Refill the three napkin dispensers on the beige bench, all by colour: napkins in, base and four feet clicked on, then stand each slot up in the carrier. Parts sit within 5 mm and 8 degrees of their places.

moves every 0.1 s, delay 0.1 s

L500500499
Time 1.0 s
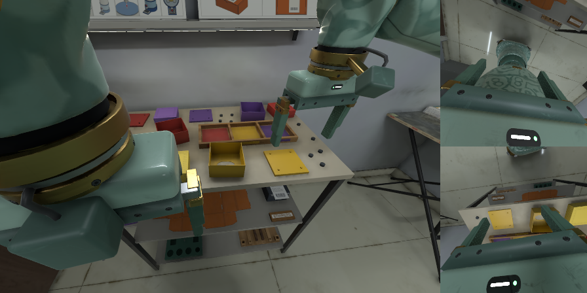C540 R542552315500600500403500478110e608518295 L478551268501600501598499522110e406490259 E487540

R489505503
R471513508500501500500
R458519512
R454521513500502500500
R454521513 L500499500
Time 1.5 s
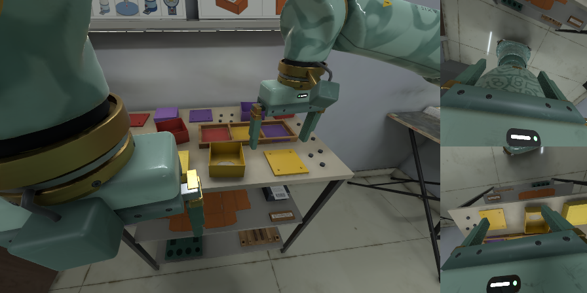C540 R530558319500600500402500479110e600519302 L478551268501600501598499522110e407490259 E487540

R455521512501502501500
R454521513
R454521513500502500500
R454521513
R454520513501501501500
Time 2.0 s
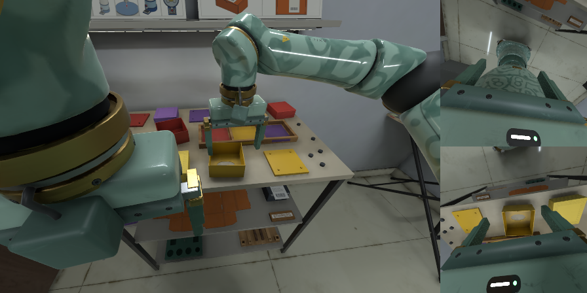C540 R506569326501600499402501482110e578522312 L478551268501600501598499522110e407490259 E487540

R454520513501502501500
R455521513
R455521513
R454521513501501501500e453517500
R454520514501502501500
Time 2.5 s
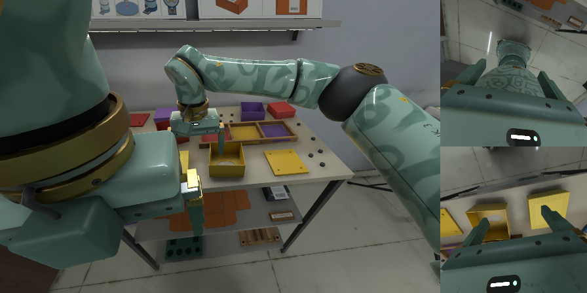C540 R483580333501600499401501484110e555528316 L478551268501600501598499522110e407490259 E487540

R454521513
R458519512501502501500
R464516510
R476510507
R489504504
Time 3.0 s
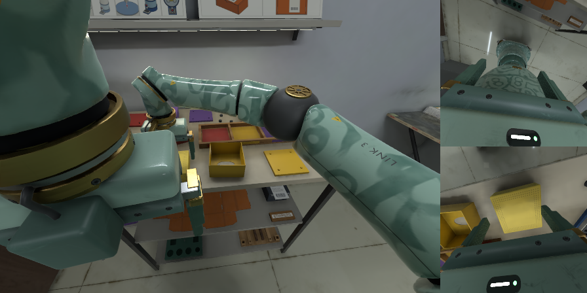C540 R462590339500600499401500487110e530535311 L478550268501600501598499522110e407490259 E487540

hold
hold
R500500500
R500505502
R500511503
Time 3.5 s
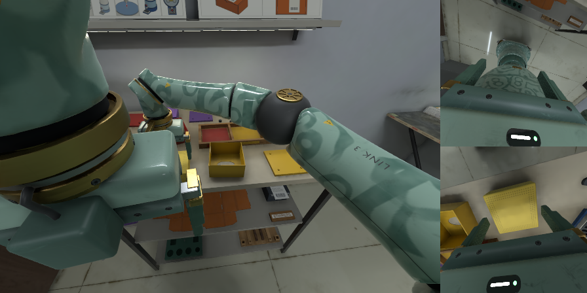C540 R460591339500600500401500487110e526536310 L478550268501600501598499522110e407490259 E487540

R500513502500499500500
R500511501
R500507500
hold
hold
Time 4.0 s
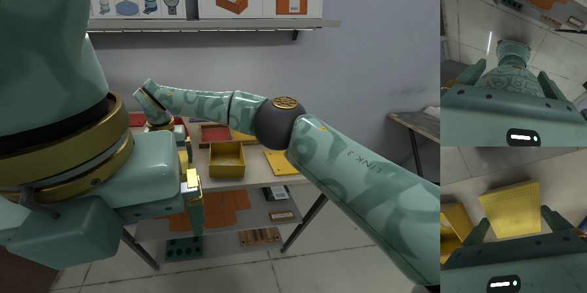C540 R460596340500600500401500486110e526539310 L478550268501600501598499522110e406490259 E487540

R500500499500500500488
hold
hold
R500500500
hold
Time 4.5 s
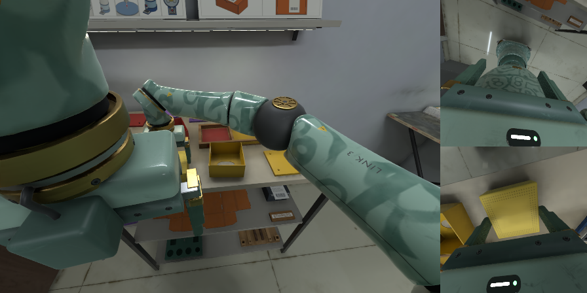C540 R460596340500600500401500486100e526539310 L478550268501600501598499522110e406490259 E487540

hold
R500493500500500500497
R502484500
R509468502500502500500
R518456505500503500500
R531456510500504500500
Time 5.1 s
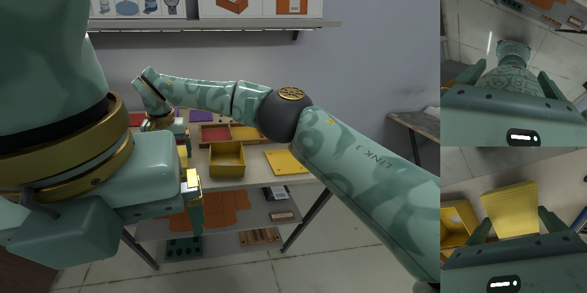C540 R463588341500600500401500488099e527535310 L478550268501600501598499522110e407490259 E487540

R541466514500504500500
R549479517500504500500e544490511
R553489518500503500500
R554497518499503500500
R554502518499504499500
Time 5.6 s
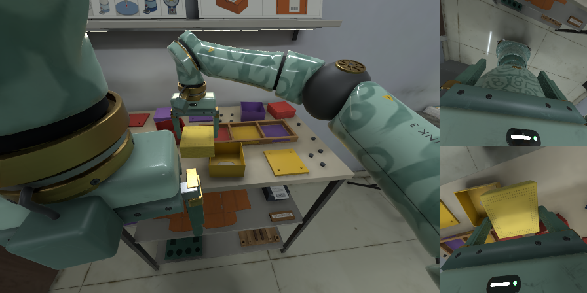C540 R485575349499600501400499494099e547526315 L478550268501600501598499522110e406490259 E487540

R548507516500504499500
R539510513500503500500
R523508507
hold
R500499500
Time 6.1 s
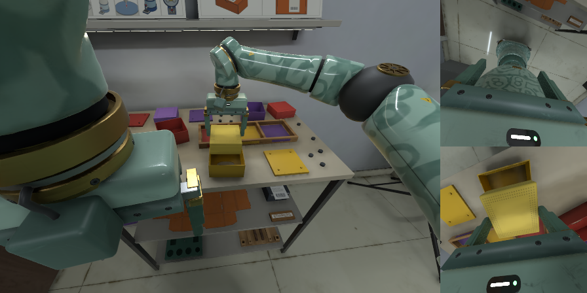C540 R504578356499600500400499499099e564528316 L478550268501600501598499522110e406490259 E487540

hold
R500499498501500499500
R501501492503500499500
R502503485504500500500
R502504481505499500500
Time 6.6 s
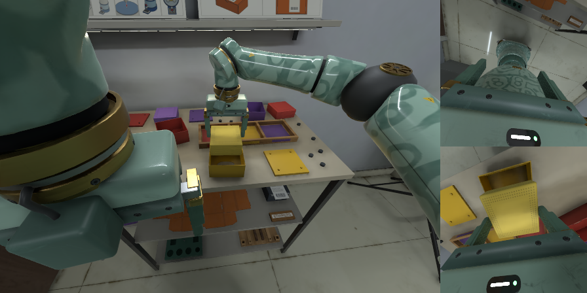C540 R504579354500600503400500499099e565528316 L478550268501600501598499522110e407490259 E487540

R502504482505499500500
R501505488
R501506494
R500505496500500500500
R500503495
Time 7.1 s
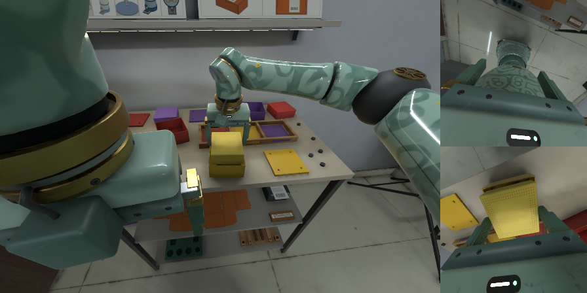C540 R505582348500600508400500498099e571529315 L478550268501600501598499522110e406490259 E487540

R500502497498500500500
R500504500495500500500
R500506502494500500500
R500505502494500500500
R500502501
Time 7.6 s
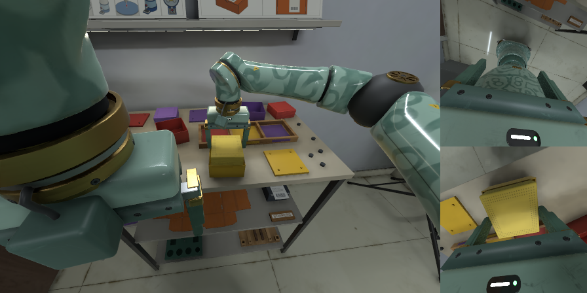C540 R505584347500600501400500498099e571531316 L478550268501600501598499522110e406490259 E487540

hold
hold
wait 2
R500506499
R500512500e501511501
R501516500
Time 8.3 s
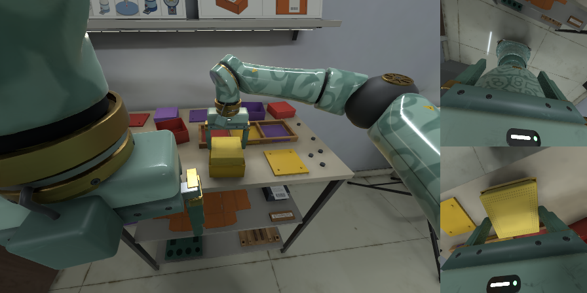C540 R505587348500600499400500498099e570532316 L478550268501600501598499522110e406490259 E487540

R501514501500500500511
R500509500
hold
hold
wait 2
R500491499
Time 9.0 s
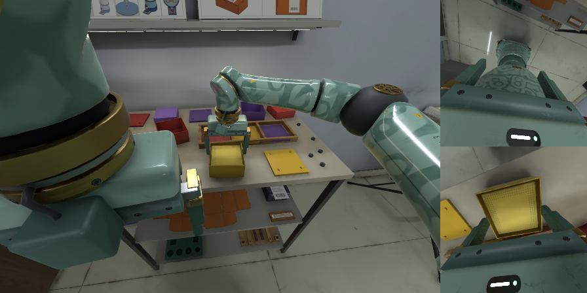C540 R505592348500600499400500498110e570536317 L478551268501600501598499522110e406490259 E487540

R503483499500500500492
R520481497500499500500
R538484495500498500500
R550489494500498500500
R552494493500498500500
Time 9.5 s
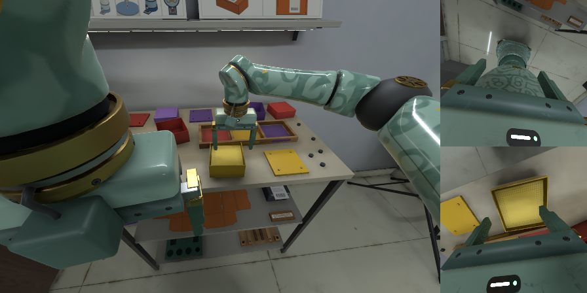C540 R513585347500600500400500497102e577532315 L478551268501600501598499522110e407490259 E487540

R552498493
R552500493500498499500
R552503494500498499500
R551508494500498500500
R549515494500498500500
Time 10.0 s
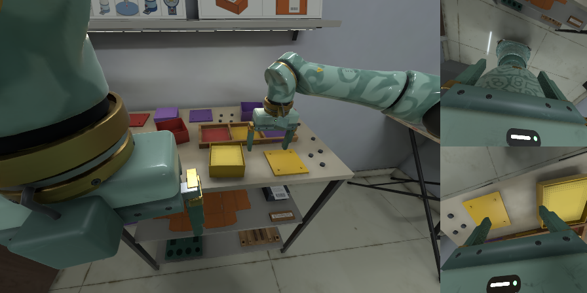C540 R539584344500600500400500493102e600531305 L478551268501600501598499522110e406490259 E487540

R545521494500498500500
R534526496500498499500
R522527497
R510518498
R503506499500500500500
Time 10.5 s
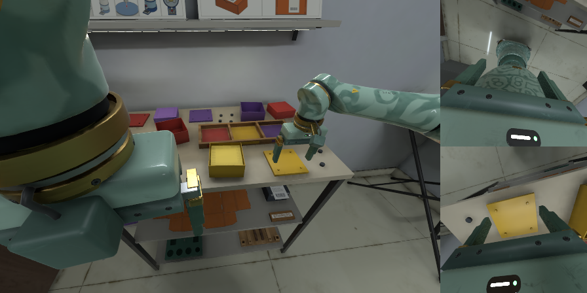C540 R559595341500600500401500490102e614537295 L478551268501600501598499522110e406490259 E487540

hold
hold
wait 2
R500509499500499500500
R499517498500498500500
R499516498500498500500
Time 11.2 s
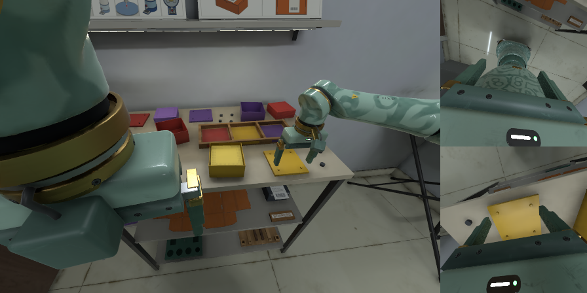C540 R560598341500600500401500489102e615538295 L478551268501600501598499522110e406490259 E487540

R499510499
R500506499
R500505499
hold
hold
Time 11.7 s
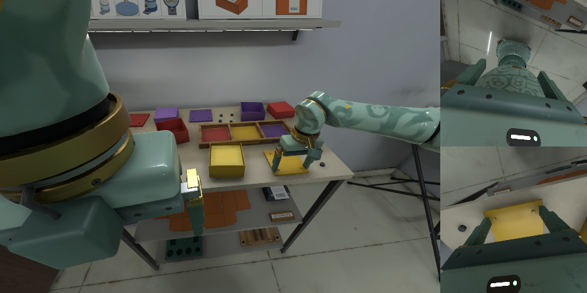C540 R560604341500600500401500488102e615541295 L478551268501600501598499522110e406490259 E487540

hold
R500501499
R500500499500500500480
hold
hold
hold
R500500499500500500493
R500500499500500500504
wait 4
R500492499
